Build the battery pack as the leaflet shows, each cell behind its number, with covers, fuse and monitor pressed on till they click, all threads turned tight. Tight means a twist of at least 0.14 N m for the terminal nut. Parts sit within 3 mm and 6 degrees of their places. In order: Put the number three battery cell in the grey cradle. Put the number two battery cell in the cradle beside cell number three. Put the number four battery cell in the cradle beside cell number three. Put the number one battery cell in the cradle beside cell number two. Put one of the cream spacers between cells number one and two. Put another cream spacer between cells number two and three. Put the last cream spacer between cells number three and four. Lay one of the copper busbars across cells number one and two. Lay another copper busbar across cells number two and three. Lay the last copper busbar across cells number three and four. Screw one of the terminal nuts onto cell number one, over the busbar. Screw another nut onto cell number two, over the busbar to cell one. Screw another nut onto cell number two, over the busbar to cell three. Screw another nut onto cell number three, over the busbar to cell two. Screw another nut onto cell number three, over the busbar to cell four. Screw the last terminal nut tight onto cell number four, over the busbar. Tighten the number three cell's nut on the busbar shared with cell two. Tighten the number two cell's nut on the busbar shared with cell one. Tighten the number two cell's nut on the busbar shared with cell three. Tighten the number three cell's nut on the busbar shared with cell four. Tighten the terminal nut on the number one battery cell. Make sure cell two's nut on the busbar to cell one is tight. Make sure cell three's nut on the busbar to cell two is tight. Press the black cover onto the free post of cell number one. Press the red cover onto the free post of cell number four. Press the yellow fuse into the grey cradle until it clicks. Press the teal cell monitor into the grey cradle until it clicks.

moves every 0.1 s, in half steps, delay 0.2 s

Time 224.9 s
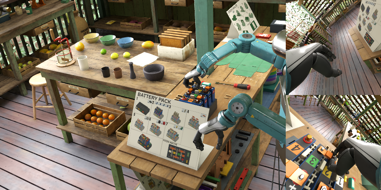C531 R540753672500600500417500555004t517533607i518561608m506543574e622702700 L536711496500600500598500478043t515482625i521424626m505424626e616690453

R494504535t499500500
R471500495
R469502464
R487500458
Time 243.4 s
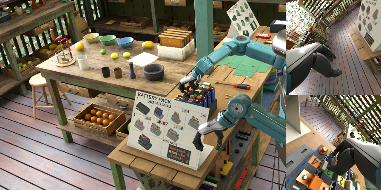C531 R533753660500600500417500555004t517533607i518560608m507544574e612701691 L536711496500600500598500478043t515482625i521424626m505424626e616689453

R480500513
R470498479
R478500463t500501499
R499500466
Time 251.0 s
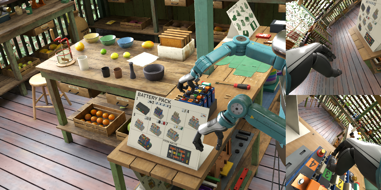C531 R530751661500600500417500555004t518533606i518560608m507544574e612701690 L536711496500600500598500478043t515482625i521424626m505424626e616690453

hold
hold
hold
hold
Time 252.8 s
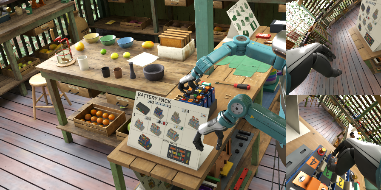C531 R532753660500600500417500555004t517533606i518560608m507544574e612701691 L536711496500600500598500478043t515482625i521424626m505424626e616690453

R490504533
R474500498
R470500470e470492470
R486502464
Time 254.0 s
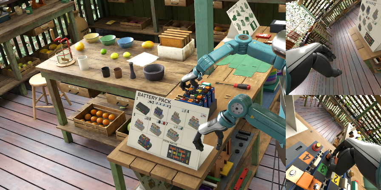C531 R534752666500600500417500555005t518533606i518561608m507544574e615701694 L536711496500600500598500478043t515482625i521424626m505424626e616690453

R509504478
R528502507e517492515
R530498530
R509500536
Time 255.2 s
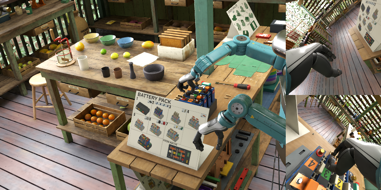C531 R530751661500600500417500555005t517533607i518560608m507544574e612701691 L536711496500600500598500478043t515482625i521424626m505424626e616690453

R504496504
hold
hold
hold
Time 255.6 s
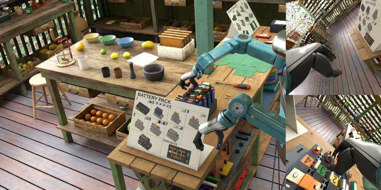C531 R533749664500600500417500555004t518534607i518560608m507544574e614700693 L536711496500600500598500478043t515482625i521424626m505424626e616690453

R500476500
R500450500
R500416500e502460492
R500396500e506450487
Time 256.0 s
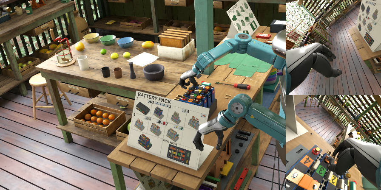C531 R533746664500600500417500555004t518534607i518560608m507544574e614699693 L536711496500600500598500478043t515482625i521424626m505424626e616690453

R500386500e503446481
R500392500e498452477
R498408499
R500436500
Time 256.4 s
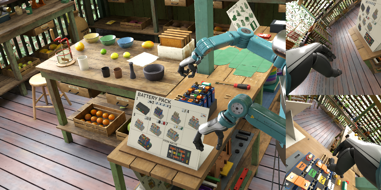C531 R533725664500600500417500555004t518534607i518560608m507544574e615690690 L536711496500600500598500478043t515482625i521424626m505424626e616690453

R500466500
hold
R500500500
hold
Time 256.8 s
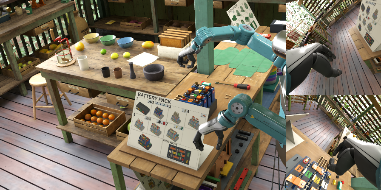C531 R533713664500600500417500555004t518534607i518560608m507544574e615684687 L536711496500600500598500478043t515482625i521424626m505424626e616690453

hold
B500499503
B500496513
B501491526
B502486539
B502483551
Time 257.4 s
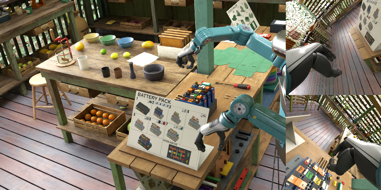C531 R531713661500600500415500553004t518534607i518560608m507544574e613684687 L538711494500600500598500481043t515482625i521424626m505424626e618690453

B502480560
B502478567
B503476572
B503476575
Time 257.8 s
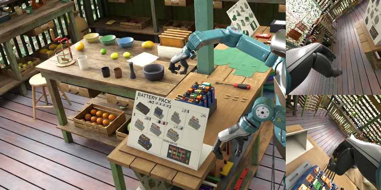C531 R520713646500600500408500539004t518534607i518560608m507544574e598684684 L554711482500600500600500497043t515482625i521424626m505424626e637690454

B503476574
B503477570
B503478564
B502481556
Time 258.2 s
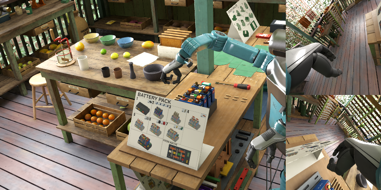C531 R509713621500600500401500517004t518534607i518560608m507544574e577684676 L579711469499600500598501519043t515482625i521424626m505424626e666690460

B502485546
B501489535
B501493521
B500498508
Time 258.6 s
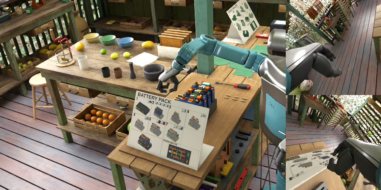C531 R504713603500600500400500501004t518534607i518560608m507544574e561684667 L597711464499600500594501535043t515482625i521424626m505424626e686690470

hold
hold
hold
hold
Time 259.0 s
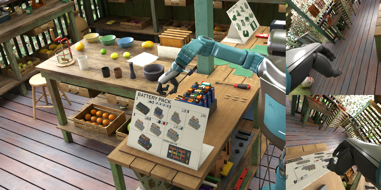C531 R504713600500600500400500499004t518534607i518560608m507544574e558684665 L601711463500600500593500537043t515482625i521424626m505424626e691690472

R505480518t499496500i499504500
R510464538t499493500i499507500
R516466575
R520482608
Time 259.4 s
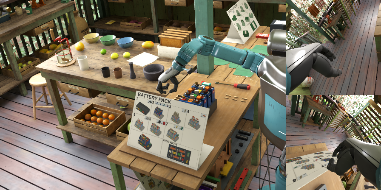C531 R504711602500600500400500499007t518532606i518562608m507544574e559684666 L600711463500600500593500537043t515482625i521424626m505424626e691690472

R515504628500498500500
R504522631e536534607
R484548622501498498500e535540591
R465566607501498498500
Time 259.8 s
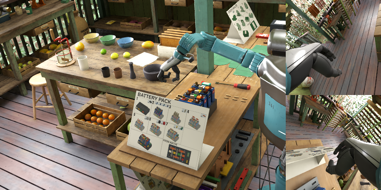C531 R508709624499600500400499498014t517527607i517567608m507544574e563686683 L600711463500600500593500537043t515482625i521424626m505424626e691690472

R444586586501496498500
R429596567
R421602548
R420606536
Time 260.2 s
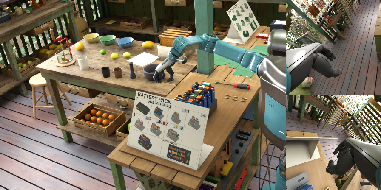C531 R499723645500600500400500496014t517527607i517567608m507544574e569695699 L601711463500600500593500537043t515482625i521424626m505424626e691690472

R424612527500498500500e480530481
R430618523
R441622520
R450628515501500503500
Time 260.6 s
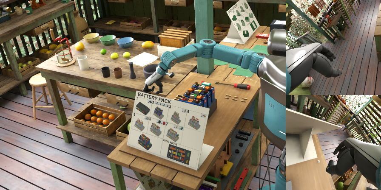C531 R483746652501600500400501495014t517527607i517567608m507544574e566703698 L600711463500600500593500537043t515482625i521424626m505424626e691690472

R464626509
R478618505
R488592501e492534485
R496562500e495518491
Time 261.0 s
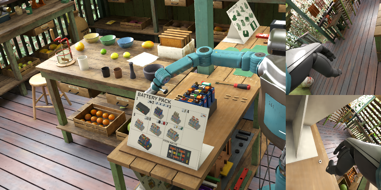C531 R474771656501600500400501495014t517527607i517567608m507544574e562713692 L600711463500600500593500537043t515482625i521424626m505424626e691689472

R498530499
R498510499
hold
hold
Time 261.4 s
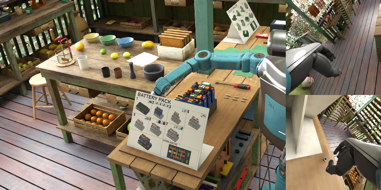C531 R473783656500600500400500495014t517527607i517567608m507544574e561718690 L600711463500600500593500537043t515482625i521424626m505424626e691690472

hold
R500518496500496500500
R500534491500494500500
R500540491500494500500
R499534493
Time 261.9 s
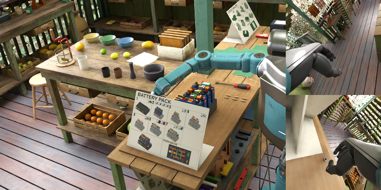C531 R473784655500600500400500494014t517527607i517567608m507544574e561718689 L601711463500600500593500537043t515482625i521424626m505424626e691690472

R499528497
R500524500
R500514500
hold
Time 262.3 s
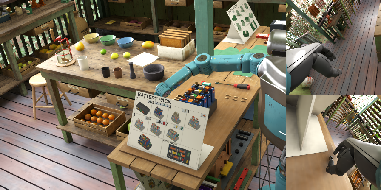C531 R473791654500600500400500491014t517527607i517567608m507544574e560722687 L601711463500600500593500537043t515482625i521424626m505424626e691690472

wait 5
Ri500500501
hold
Rt500502500i500498501
Rt500505500i500495500
Ri501495500
Ri501495500
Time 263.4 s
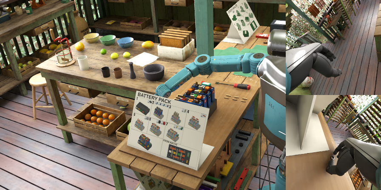C531 R473793654500600500400500491014t517527607i517567608m507544574e560723687 L601711463500600500593500537043t515482625i521424626m505424626e691690472

Ri500495500
Rt500502500i500495500
Rt500502500i500495500
Rt501503500i501495500
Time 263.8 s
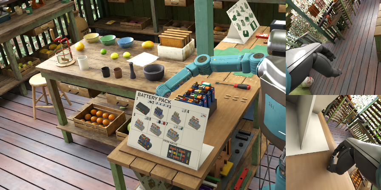C531 R473793654500600500400500491006t517532607i518561608m507544574e560723687 L601711463500600500593500537043t515482625i521424626m505424626e691690472

Rt500500499i500499499
Rt501502498i501498498m500500498
Rt501504497i501496497m500500497
Rm500500497
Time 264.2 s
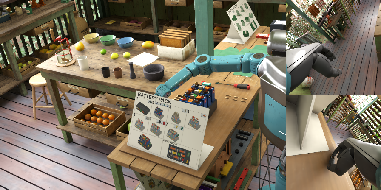C531 R473793654500600500400500491003t517533607i518558608m507544574e560723687 L601711463500600500593500537043t515482625i521424626m505424626e691690472

Rt500505498i501494498m500500497
Rm500500497
Rm500500497
Rm500500497
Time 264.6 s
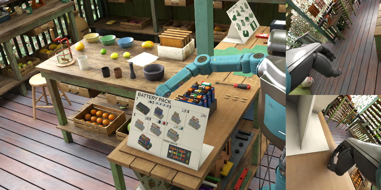C531 R473793654500600500400500491002t518534606i519557608m507544570e560723687 L601711463500600500593500537043t515482625i521424626m505424626e691690472

hold
Rm500500497
hold
Rm500500497
hold
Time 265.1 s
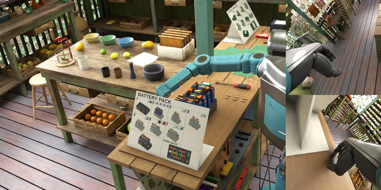C531 R473793654500600500400500491002t518534606i519557608m507544566e560723687 L601711463500600500593500537043t515482625i521424626m505424626e691690472

hold
hold
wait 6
R500496500
R500488500
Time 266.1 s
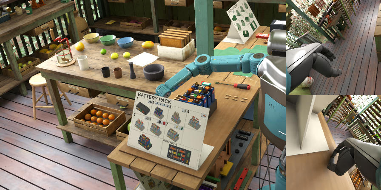C531 R473793654500600500400500491002t518534606i519557608m507544563e560723687 L601711463500600500593500537043t515482625i521424626m505424626e691690472

R498474499
R500460500
R500440500
R500422500e506464514
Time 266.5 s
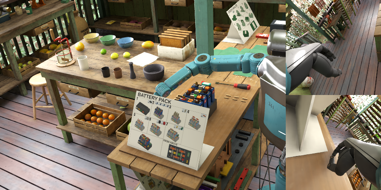C531 R473789654500600500400500491002t518534606i519557608m507544563e560722687 L600711463500600500593500537043t515482625i521424626m505424626e691690472

R501410498e505458512
R500410500
R500424500
R500446500
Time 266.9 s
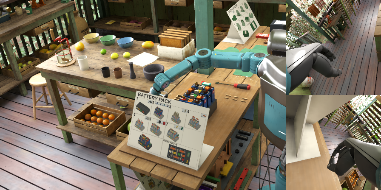C531 R473773654500600500400500491002t518534606i519557608m507544563e561715690 L601711463500600500593500537043t515482625i521424626m505424626e691690472

R500472500
R500490500
hold
hold
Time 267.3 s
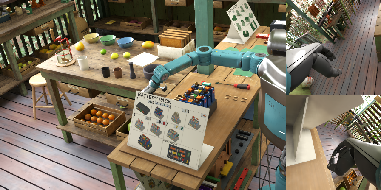C531 R473763654500600500400500491002t518534606i519557608m507544563e561711691 L601711463500600500593500537043t515482625i521424626m505424626e691690472

B500500499
B496497489
B489491472
B482484455
B477480444
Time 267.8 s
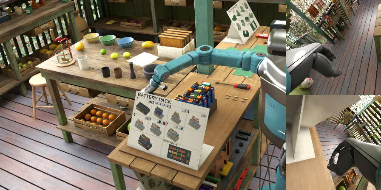C531 R475763659500600501400500493002t518534606i519557608m507544563e563711692 L598711465500600500594500535043t515482625i521424626m505424626e689690473

B475480441
B477482446
B483486458
B490492475
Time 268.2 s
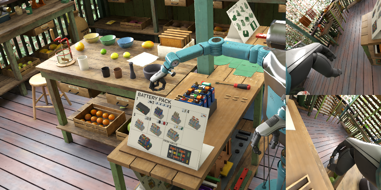C531 R493764702500600500400500510002t518534606i519557608m507544563e584711718 L583711490500600500598500519043t515482625i521424626m505424626e675689481

hold
hold
hold
R499500502500500500500
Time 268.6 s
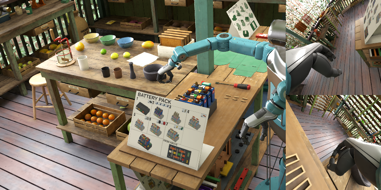C531 R502763717500600500401500516002t518534606i519557608m507544563e597711730 L578711500500600500599500513043t515482625i521424626m505424626e668689486

hold
hold
hold
R503476495
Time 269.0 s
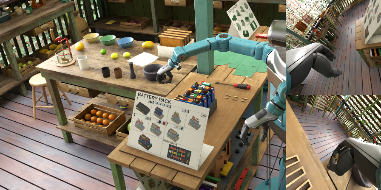C531 R502763716500600500401500516002t518534606i519557608m507544563e597711729 L578711499500600500599500513043t515482625i521424626m505424626e668690486

R507450486500502500500t500504498i501494496m500501499
R525432463500508500500
R545432437500512500500
R562444415500516500500
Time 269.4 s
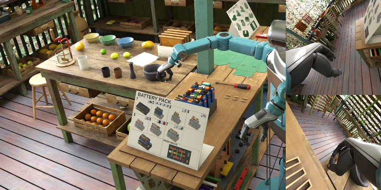C531 R503757714500600500401500517002t518534606i519557608m507545563e597709730 L578711499500600500599500513043t515482625i521424626m505424626e668690486

R573460402501518498500e509474504
R578474396501520498500e500476496
R580482392501520498500e485480481
R578486392499520497500e475476470
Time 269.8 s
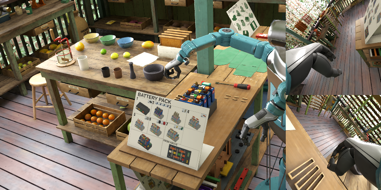C531 R516746696499600500404499528003t518534606i519557608m507545562e600704732 L578711499500600500599500513043t515482625i521424626m505424626e668690486

R578490392499520497500
R581490391499522497500
R580490392501520498500
R576496397501518498500e453478428
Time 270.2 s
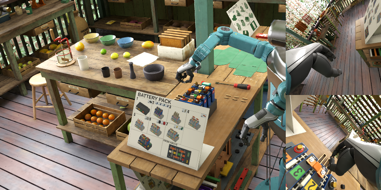C531 R532743674499600500409499542003t518534606i519557608m507545562e596699727 L578711499500600500599500513043t515482625i521424626m505424626e668690486

R569504407501518498500e463468426
R548520435499514497500e475472443
R528532462e486488466
R512524486e494498486
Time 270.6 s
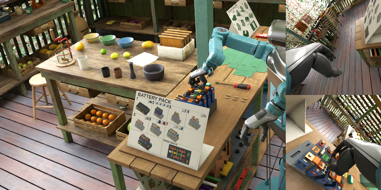C531 R547743654499600501415499553003t518534606i519557608m507545562e588694713 L578711499500600500599500513043t515482625i521424626m505424626e668689486

Re497504496
R500500500
hold
R500500500
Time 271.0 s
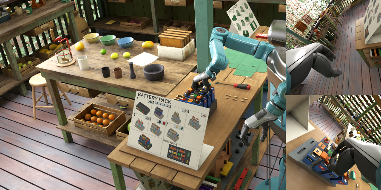C531 R550747652500600500416500555003t518534606i519557608m507545562e586693709 L578711499500600500599500513043t515482625i521424626m505424626e668690486

R501500503500502500500
R502500505499504502500
R501508507497504501500
R500520504
R499526502
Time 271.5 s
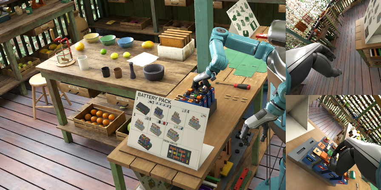C531 R550747652500600500417500556003t518534606i519557608m507545562e586693709 L578711499500600500599500513043t515482625i521424626m505424626e668690486

R500522500
R500512500
hold
R501502498
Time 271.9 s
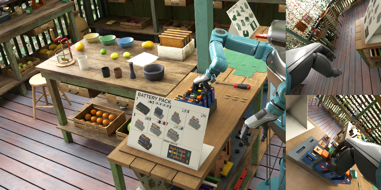C531 R550751653500600499418500557003t518534606i519557608m507545562e585695710 L578711499500600500599500513043t515482625i521424626m505424626e668690486

Rt501504499i501493496
hold
Rt500503499i500495497
Rt500501499i500498499
Rt500499500i500501500
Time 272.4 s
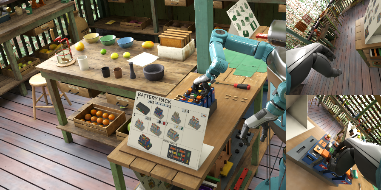C531 R550752653500600499418500557003t518534606i519557608m507545562e585696710 L578711499500600500599500513043t515482625i521424626m505424626e668690486

R501506498502498501500
R499508497t500498500i501501500
R487506494502498501500
R479500488
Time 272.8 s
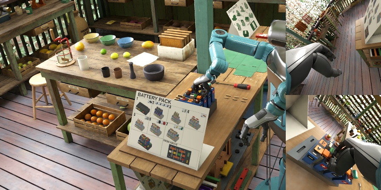C531 R550752652500600500417500556004t518533606i519559608m507545562e585696710 L578711499500600500599500513043t515482625i521424626m505424626e668690486

R493498483
R514500485
R530500508
R531500531i499499500
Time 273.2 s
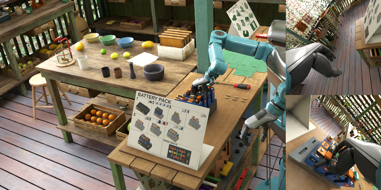C531 R548753650500600500417499555006t517532606i519560608m507545562e584696707 L578711499500600500599500513043t515482625i521424626m505424626e668690486

R510500538501500498500t500502500i499499499
R490502529i500495498
R471500495t500501500i500498499m500500501e495496491
R469500467i500501500m500499505e485490463
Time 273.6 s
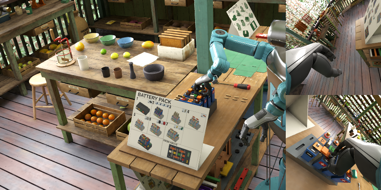C531 R551753655500600500417500555005t518532606i518560608m507545562e586697712 L578711499500600500599500513043t515482625i521424626m505424626e668690486

R488498461m500499505e485492463
R508498475t504503499m500499505
R528502507t502502499
R531500531m500500501
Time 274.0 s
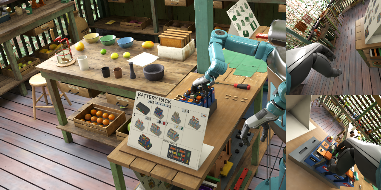C531 R548753650500600501417500555005t517533606i519560608m507544567e584696707 L578711499500600500599500513043t515482625i521424626m505424626e668689486

R510500538t499500500
R489500526
R471500495m500500501
R470502465m500500503
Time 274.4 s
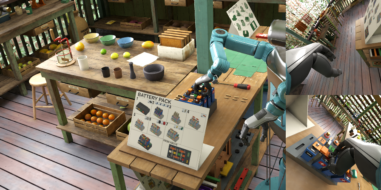C531 R551753655500600500417500555004t518534606i519561608m507544569e586696712 L578711499500600500599500513043t515482625i521424626m505424626e668689486

R489500459
R507498472t504502499
R526502506
R531500533
